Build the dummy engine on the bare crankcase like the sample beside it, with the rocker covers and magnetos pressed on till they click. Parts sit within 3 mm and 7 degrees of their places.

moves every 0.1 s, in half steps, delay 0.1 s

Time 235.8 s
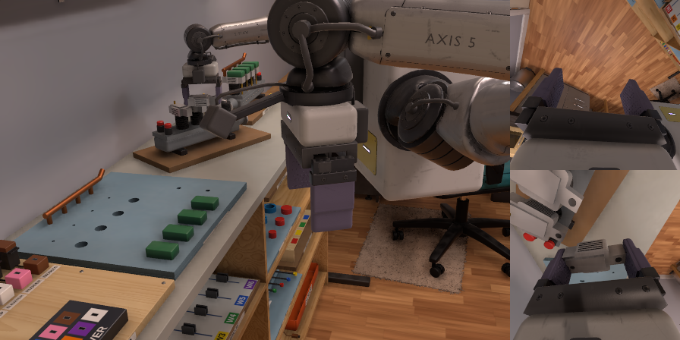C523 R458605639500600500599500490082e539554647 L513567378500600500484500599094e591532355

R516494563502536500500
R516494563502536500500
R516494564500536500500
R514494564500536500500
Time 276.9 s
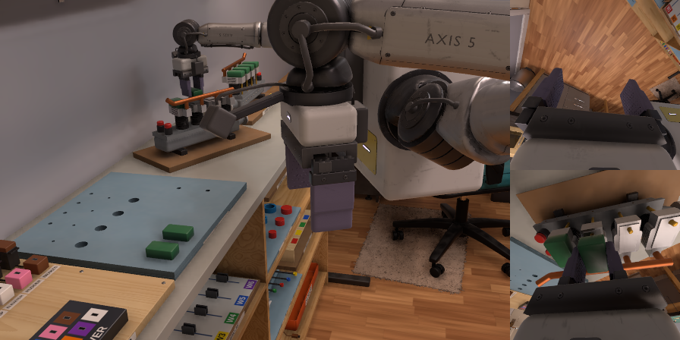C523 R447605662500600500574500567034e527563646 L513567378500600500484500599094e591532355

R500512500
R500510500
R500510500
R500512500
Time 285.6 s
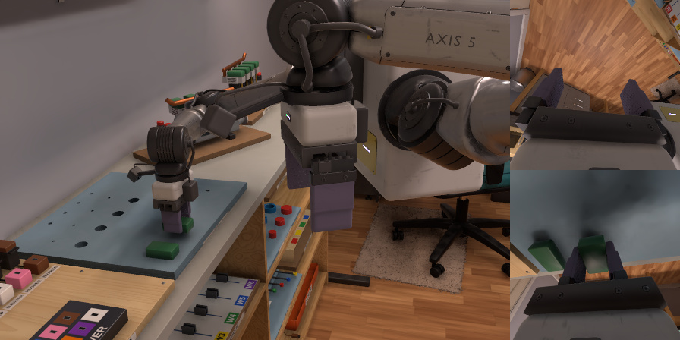C523 R453637512500600500531500595034e467599592 L513567378500600500484500599094e591532355

R503474585502508500500
R504472593502508500500
R504470599500508500500
R503472601500510500500
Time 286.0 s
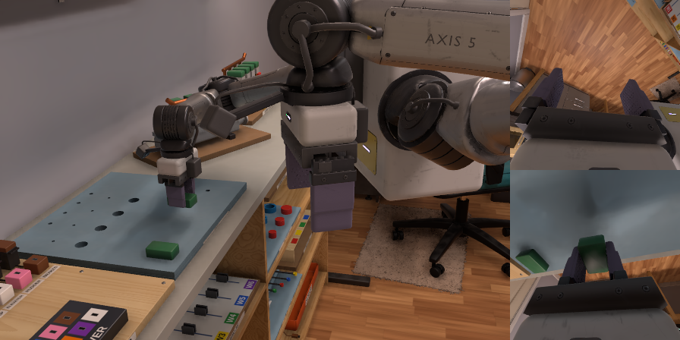C523 R453632529499600500537500593034e473595605 L513567378500600500484500599094e591532355

R503472601500510500500
R503470601500508500500
R503470601500508498500e570452571
R504470599500510498500
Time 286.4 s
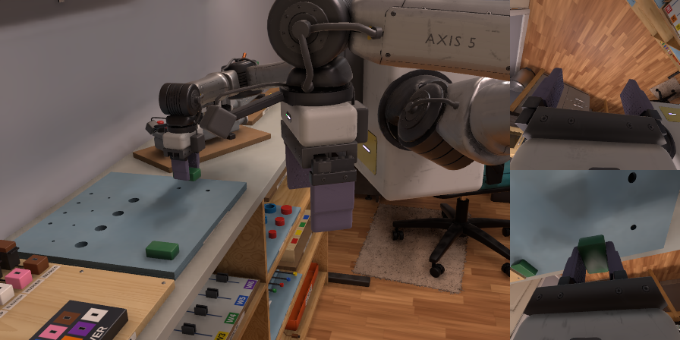C523 R454625552499600500543501590034e487587624 L513567378500600500484500599094e591532355

R503470601502510500500
R503472601502510500500
R504470599500510500500
R504470599500508500500
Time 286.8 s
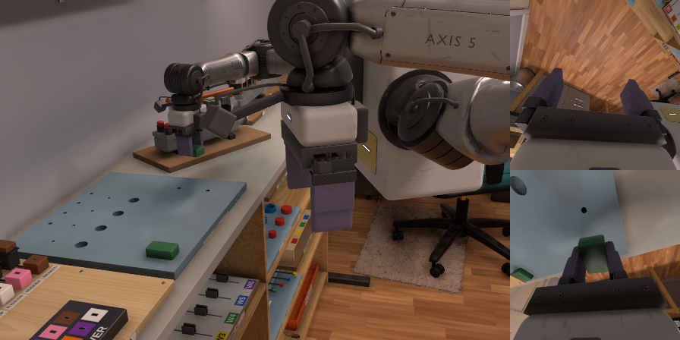C523 R455619574500600500550500587034e503577637 L513567378500600500484500599094e591532355

R503470601500508500500
R503470601500510500500
R503470601500510500500
R503470601502508500500
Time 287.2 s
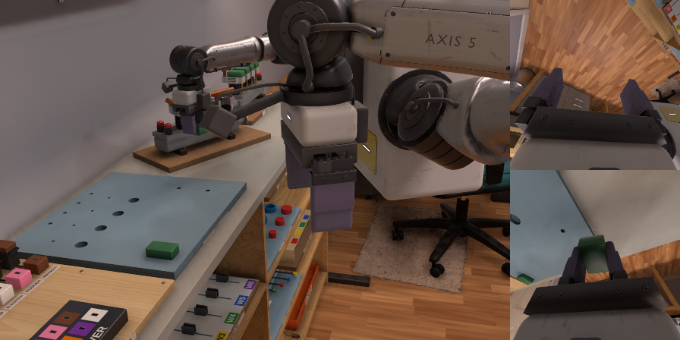C523 R455612596500600500556500583034e520568644 L513567378500600500484500599094e591532355

R504470599502508500500
R504470599500510500500
R503472601500510500500
R503472601502510500500
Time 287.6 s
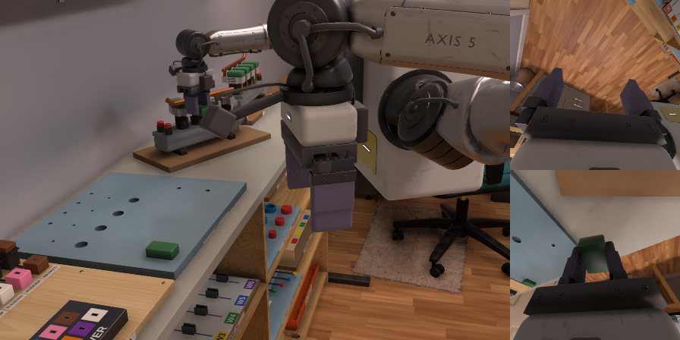C523 R456605619500600500561500579034e532562647 L513567378500600500484500599094e591532355

R503472601502510500500e526494503
R503476601500508500500
R503482603500508500500
R505490605502510500500
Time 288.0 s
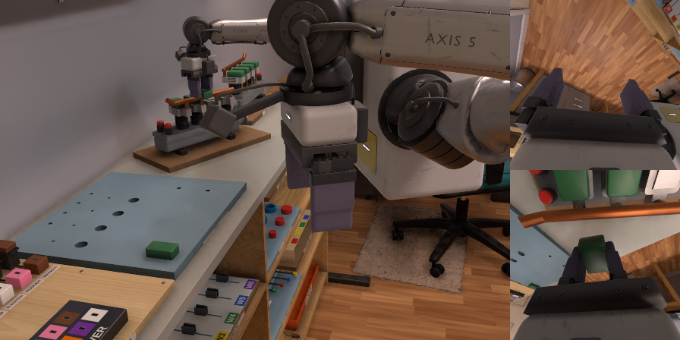C523 R457600641500600499566501575034e538560647 L513567378500600500484500599094e591532355

R503494603502510500500
R502498595502508500500
R501502585502508500500
R502512565502508500500
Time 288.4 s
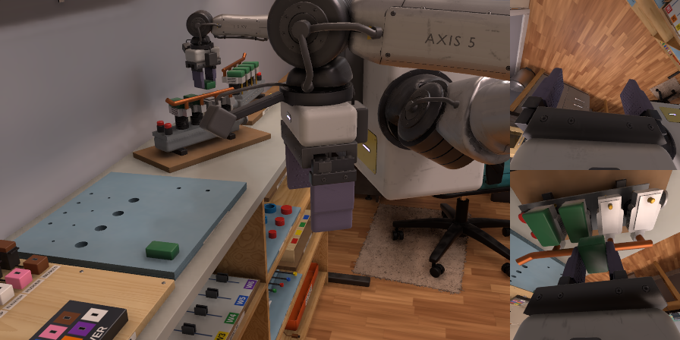C523 R458599663500600500571500570034e538559647 L513567378500600500484500599094e591532355

R500524544500506500500
R499528524500504500500
R499522508
R500512500
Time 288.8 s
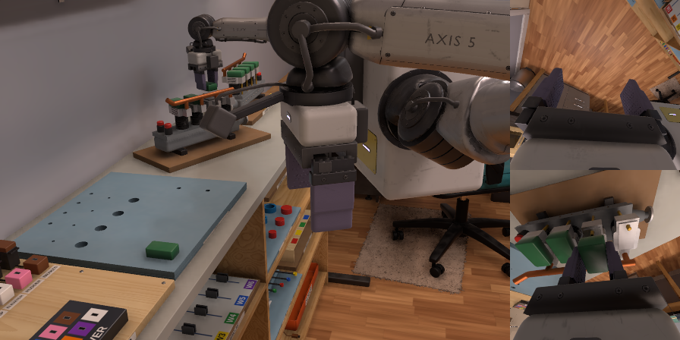C523 R458603672500600500574500567034e536560647 L513567378500600500484500599094e591532355

hold
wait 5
R498502500
R498506500
R500510500
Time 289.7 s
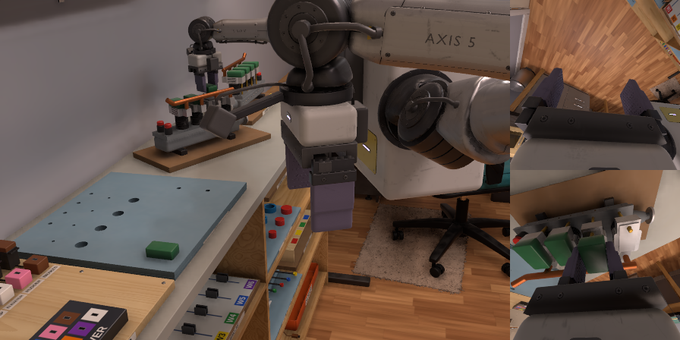C523 R458604671500600500574500567034e536560647 L513567378500600500484500599094e591532355

R500512500
R500512500
R498512500
R500510500
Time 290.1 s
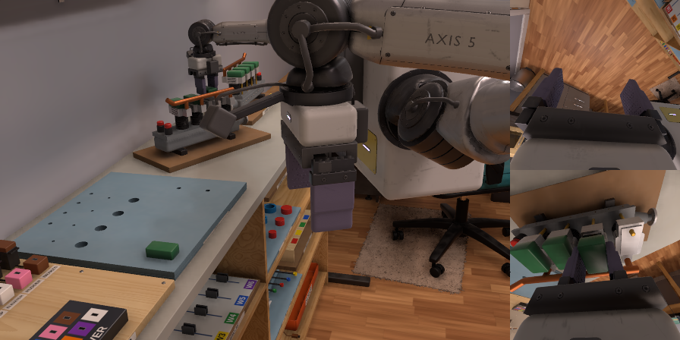C523 R458607671500600500574500567034e536560647 L513567378500600500484500599094e591532355

R500510502
R500510502
R500512500
R500512500
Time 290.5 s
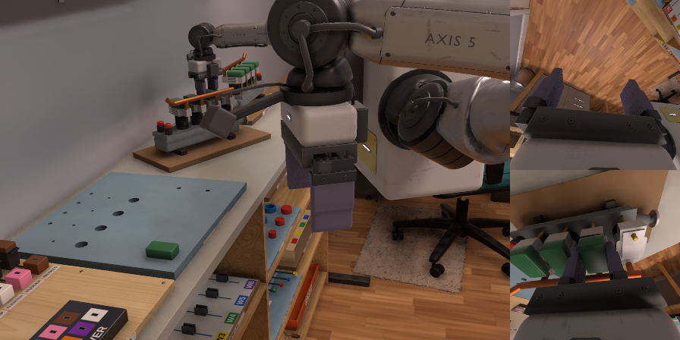C523 R457609672500600500574500567034e536560647 L513567378500600500484500599094e591532355

R500516498
R500520498
R500526498
R500530498
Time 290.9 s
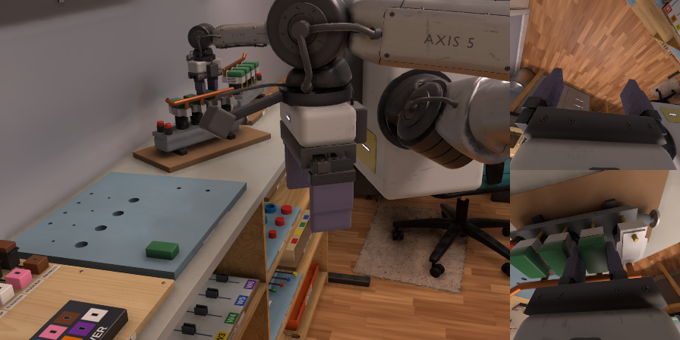C523 R457610672500600499574500567034e536560647 L513567378500600500484500599094e591532355

R502502496500500498500
R502502496500500498500
hold
hold
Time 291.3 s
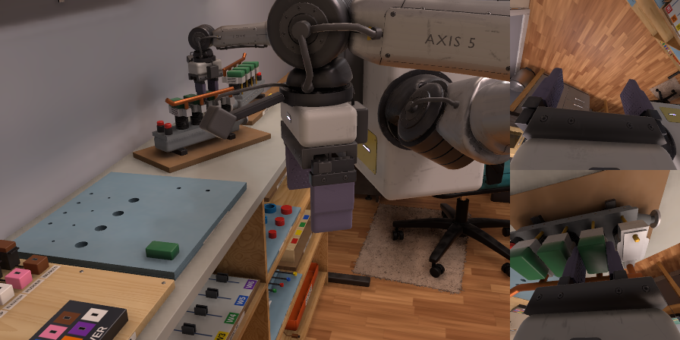C523 R458610671500600500574500567034e536560647 L513567378500600500484500599094e591532355

R500502500
hold
R500502500500500500510
R500502500500500500509
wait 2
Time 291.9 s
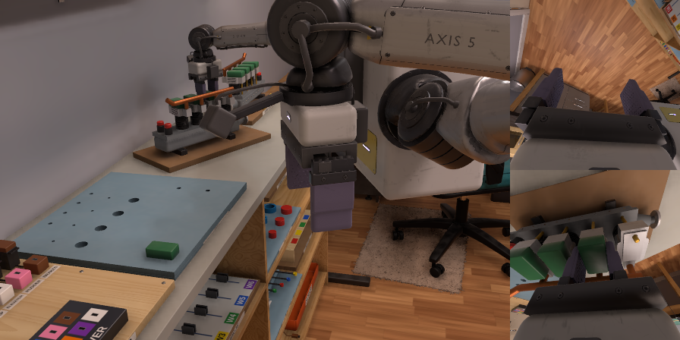C523 R458610671500600500574500567036e536560647 L513567378500600500484500599094e591532355

R500496500
R500484500
R500470500500500500511
R499456496500498500500
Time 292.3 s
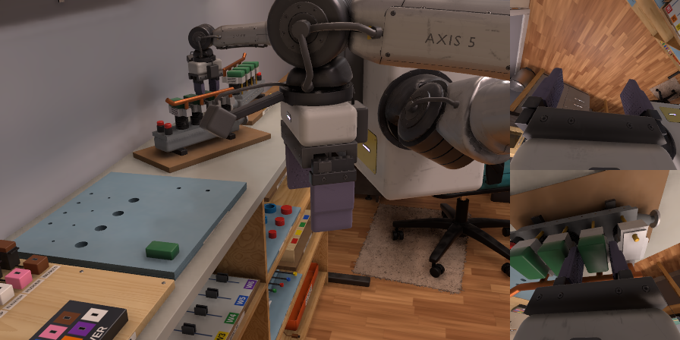C523 R458609671500600500574500567043e536560647 L513567378500600500484500599094e591532355

R498450482500496500500
R497466447500494500500
R494486417500492500500
R493498398500492500500
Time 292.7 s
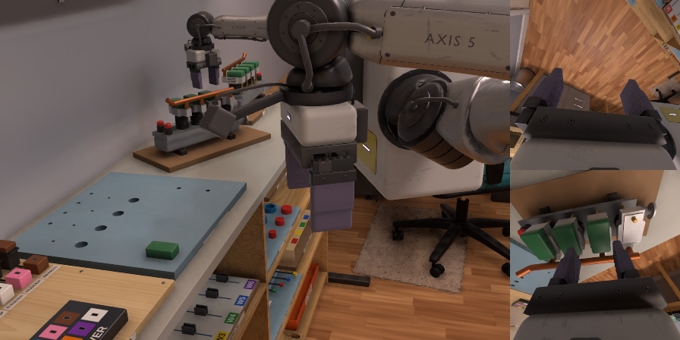C523 R457600666500600500572500569054e537559647 L513567378500600500484500599094e591532355

R493502392500492500500
R494506390500490500500
R494510390498490500500
R493516392498492500500
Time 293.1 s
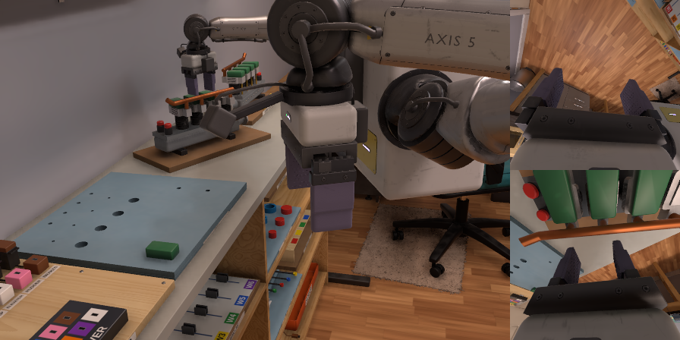C523 R456600643500600501568500574054e537558647 L513567378500600500484500599094e591532355

R491520392498492500500
R491522392498492500500
R493524392500492500500
R493524392500490500500
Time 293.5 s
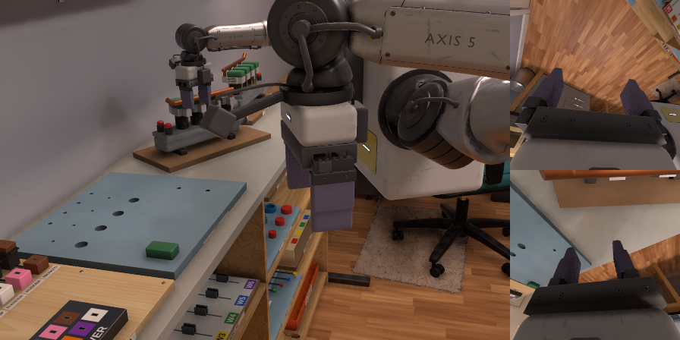C523 R454604620500600500563500578054e532561647 L513567378500600500484500599094e591532355

R493524394498490500500
R493524394498492500500
R493524394500492500500e430536479
R493524394500490500500e427536473
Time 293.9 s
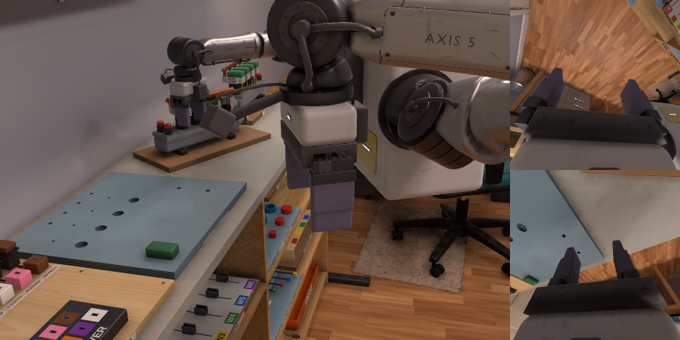C523 R453609596499600500557500582054e519568644 L513567378500600500484500599094e591532355

R493522394500490500500e424538466
R493524394498492498500e419536458
R493524394498492500500e419536452
R493522394500492500500
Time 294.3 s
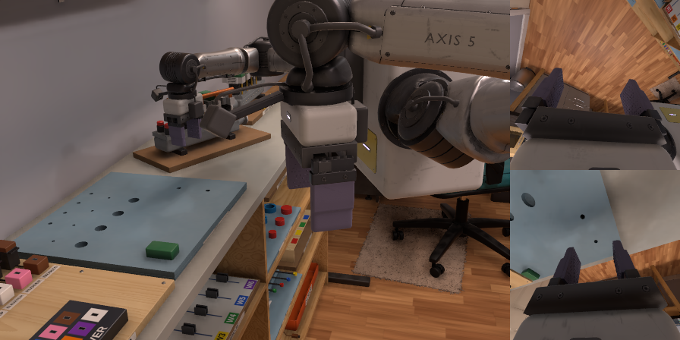C523 R452614573500600500552500586054e502576636 L513567378500600500484500599094e591532355

R493522394500490500500 L500500500
R493524394500490500500
R493524396500492500500
R493524394498492500500
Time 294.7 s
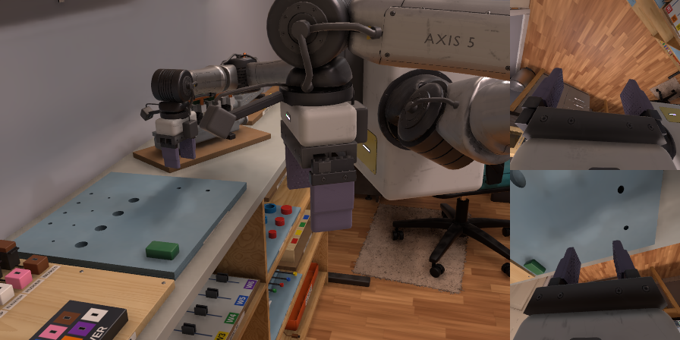C523 R450619549500600501545499589054e485585622 L513567378500600500484500599094e591532355

R493522394498492500500
R493522394500490500500
R493522396500490500500
R493524396500492500500e455514410
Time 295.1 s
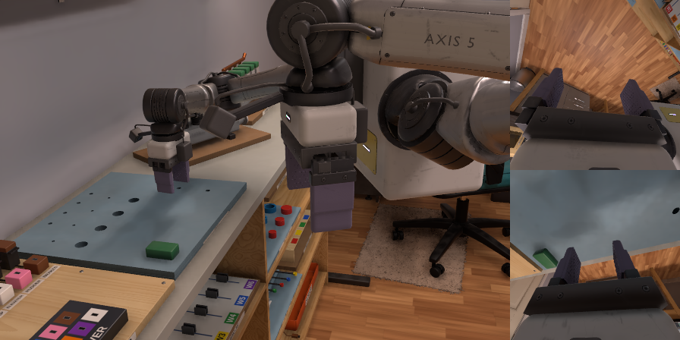C523 R449624526500600500540500592054e471593603 L513567378500600500484500599094e591532355

R493524396500492502500e455492412
R494522403500492502500e462492415
R495518413500492500500e474504420
R497514427498494500500
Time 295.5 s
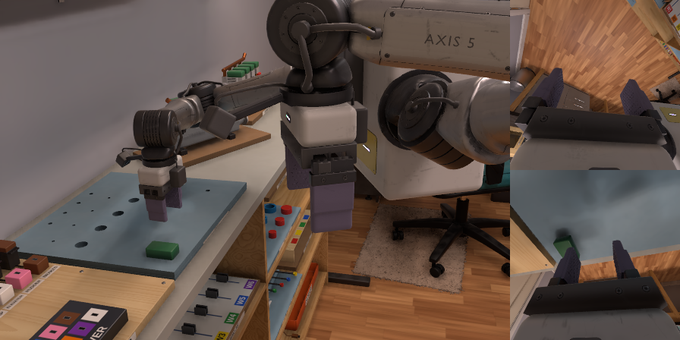C523 R448630503500600501534499594054e461594583 L513567378500600500484500599094e591532355

R497512443498496500500
R497510463
R499506478500498500500
R499502490
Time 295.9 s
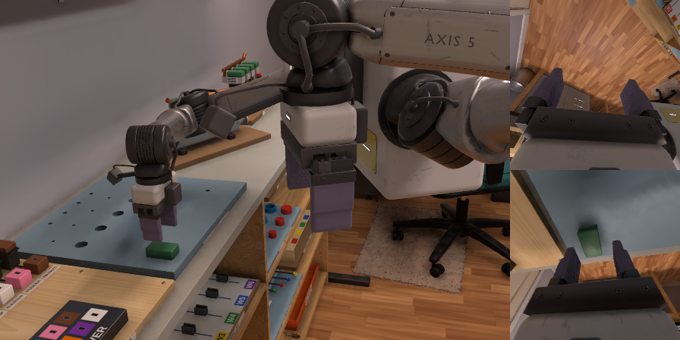C523 R447632490500600500530500595054e459595571 L513567378500600500484500599094e591532355

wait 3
R500500500
hold
hold
R500512500500498500491
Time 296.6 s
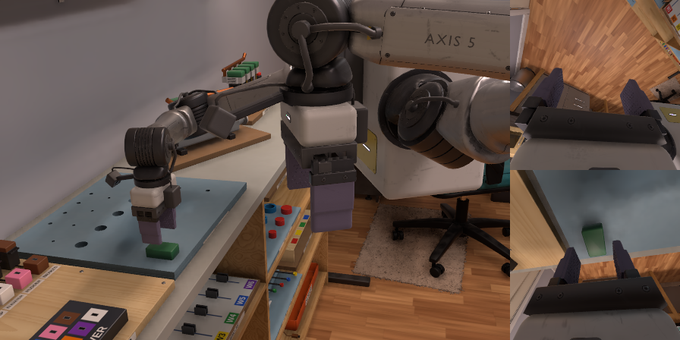C523 R447633489500600500530500595054e458595569 L513567378500600500484500599094e591532355

R502524500
R502536500
R500540500
R500534500
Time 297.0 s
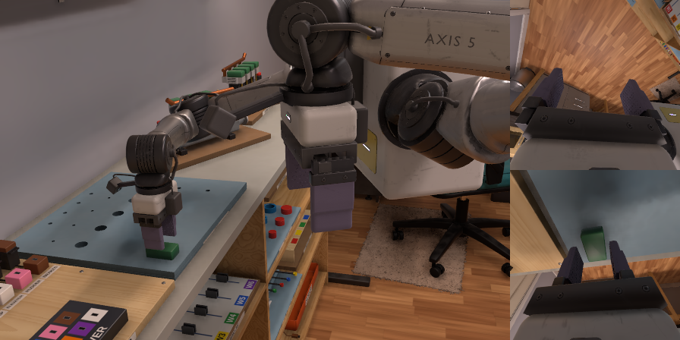C523 R447637489500600500529500596045e459597569 L513567378500600500484500599094e591532355

R500522500
R500510500
hold
hold
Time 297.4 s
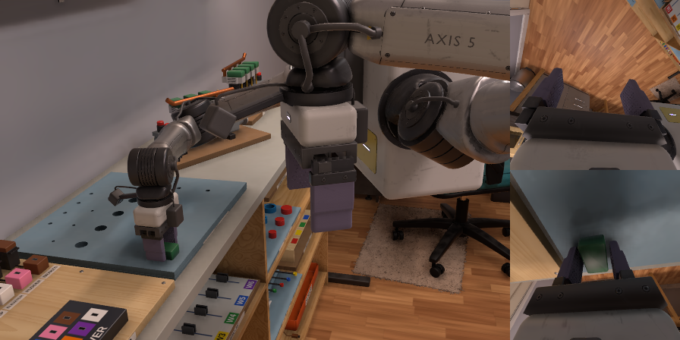C523 R447643489500600500529499596045e460600569 L513567378500600500484500599094e591532355

R500500500498500502460
R500500500498500502460
R500500500500500500460
R500500500500500500460
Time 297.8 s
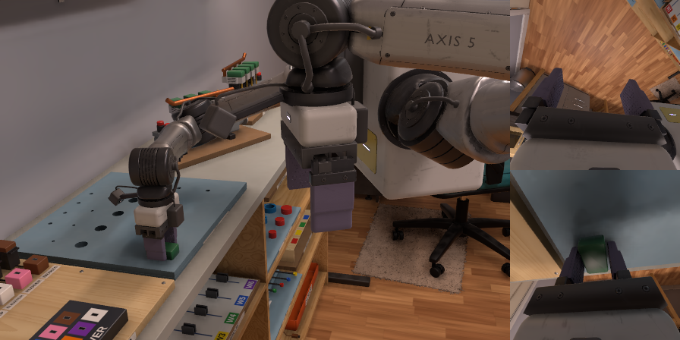C523 R447643489499600500529501596036e460600570 L513567378500600500484500599094e591532355

hold
R500500500
R500492500
R500480500
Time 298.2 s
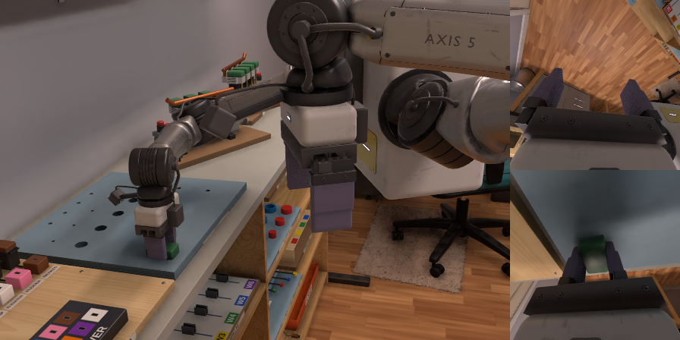C523 R447643489499600500529501596034e460600570 L513567378500600500484500599094e591532355

R500474512500502500500
R503474537500504498500
R508476562500506498500
R510478582500508500500
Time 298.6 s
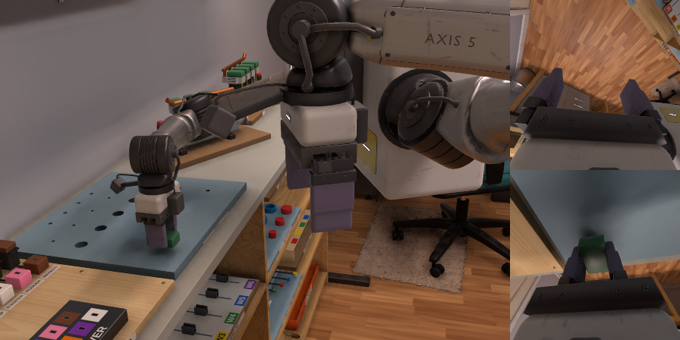C523 R448637494500600499531501595034e460598573 L513567378500600500484500599094e591532355

R510478594502508500500
R512476600502508500500
R511474602500508500500
R511474604500508498500
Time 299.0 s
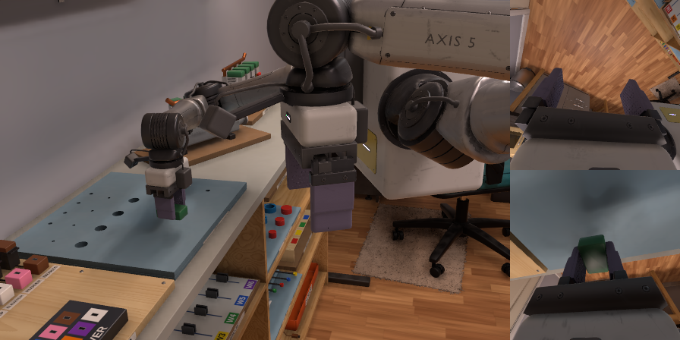C523 R450632515499600500537501593034e465595592 L513567378500600500484500599094e591532355

R513474604500508498500
R513476602500508500500
R511476602502508500500e562462586
R511474602502508498500
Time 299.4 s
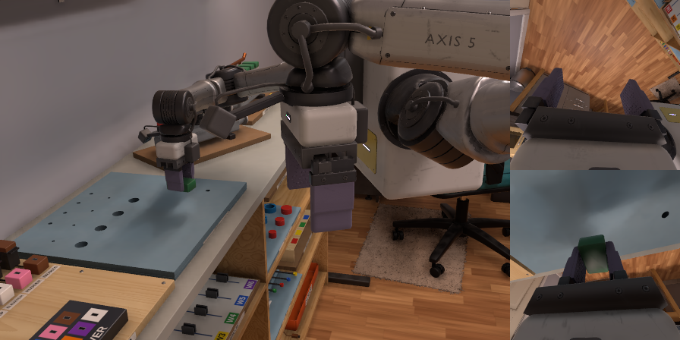C523 R453626538499600499542501591034e477589613 L513567378500600500484500599094e591532355

R511474602500508500500
R511476602500508500500
R513476604500508498500
R511474604500508500500
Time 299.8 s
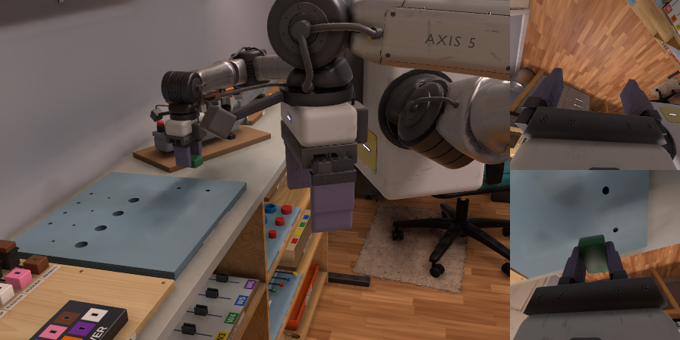C523 R455621561500600500548500588034e493580630 L513567378500600500484500599094e591532355

R511474602500508500500
R511474602500508500500
R511474602502508500500
R511474604502508500500
